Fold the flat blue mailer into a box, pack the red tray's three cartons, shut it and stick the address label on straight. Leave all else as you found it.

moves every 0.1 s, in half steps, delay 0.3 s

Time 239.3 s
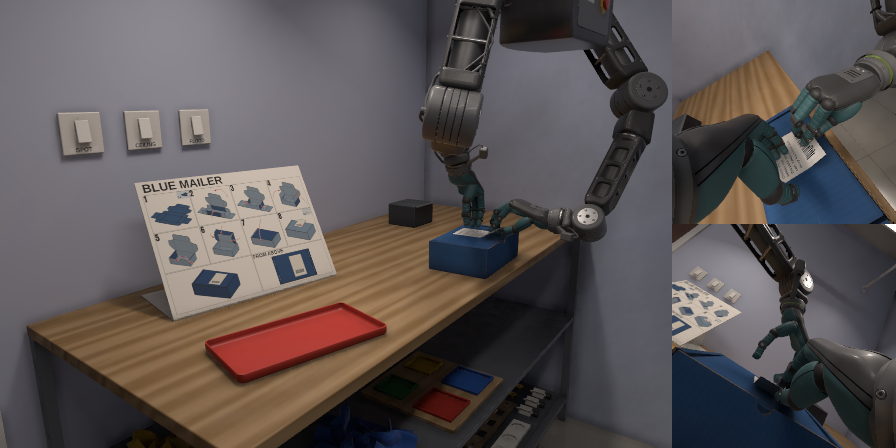C513 R601580572436563544450422537000t516540625i521551626m504552624r487549621e687499579 L588575574494596474441476423046t515483624i521422625m504422625r488422622e553506485

hold
Lm500496501r500498500
Li501497501m500495502
Li501496501
R500498500t500505498i500496498m500498499r500499500 L501512496m500494502r500498500
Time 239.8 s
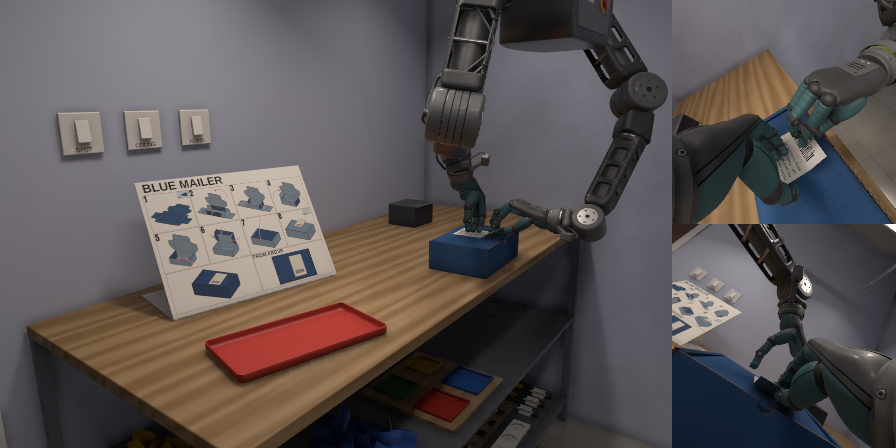C513 R601580573436563544450422537000t516540624i521551626m504552624r488549621e687499579 L589579575494597475441477423043t515483624i521425625m504426624r488424621e554506485

R498494502t501500500i500499500m500499500r500499500 L501516496i501495501m500493502
R498490502t500498500i500502500m500502500r500502500 L501518494m500492502
R496488503t500496500i500505500m500505500r500505500 L501522494i501493501m500491502r500498501
R498488502t500490500i500512500m500511501r500515501 Li500492501m499490502
R498488502t500490499i500509499m500509501r500512500 L498522492i500491501m499489503r499497501
R500488500t500490499i500512500m500508501r500510500 Li500489501m499488503r499496501
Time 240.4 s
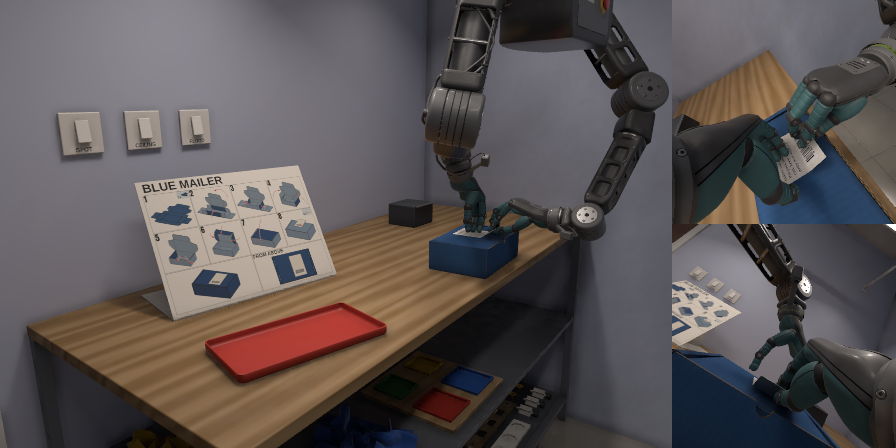C513 R601580573436563544449422537000t516539625i521552626m504552624r488549621e688499579 L589579576495597476441478422042t515484624i521427625m504427624r488423621e554506485

R504490497t499489498i500511499m500508500r500509500 Li500488501m499487503
R505490497t500492499i500509500m500507500 Li500487501m499486503r499495501
R507490496t500495499 Li500487501m499485503
R511490494t500490499i500509500m500509500r500509500 Li500486501
R513492493t500491499 Li500486501m499484504r500495502
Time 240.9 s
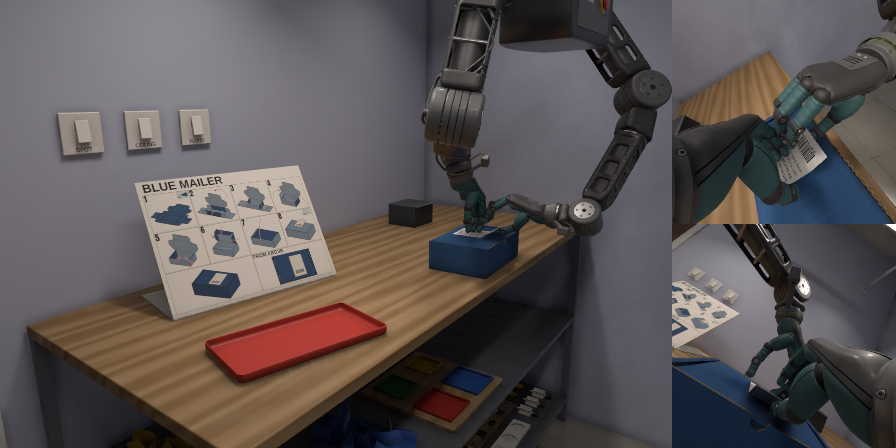C513 R600577574436562544450422537027t515523624i521565626m504565625r488566622e690498579 L589579576495597477441479422042t515484624i521427625m504427624r488424621e554506485

R514490491t500492499 Li500485501
R516490490r500504500 Lm499483504
R518490488t500497499 Li501485501r499495501
R520492486t500499500r500502500 L501524494m499483504
R525492483t499500500 Li501485501m499482504
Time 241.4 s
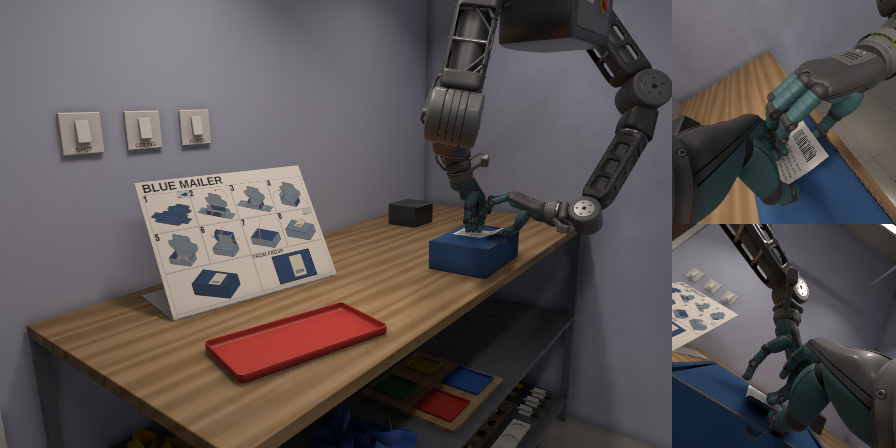C513 R600575574435562544450421537049t515512624i521577625m504576625r488576622e691497579 L589579575495597477440479423044t515484624i521425625m504425624r488423622e554506485

R532492479t500502500r500499500
R528494486t500505501r500499500
R524496487 Lm499481503
R522496487 Li501485500
hold
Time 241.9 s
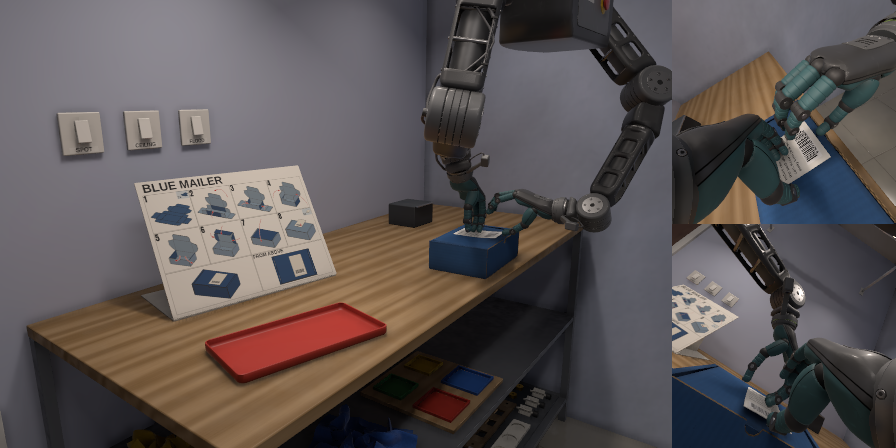C513 R603574571435562544450422537051t515511624i521577625m504577625r488578622e693495578 L589579575495597477441479422045t515484624i521424625m504424625r487421622e554506485

Rt500501500 Li501484500m499480503r499497500
hold
hold
Lr500498500
R502500502 Lm499479503r500499500
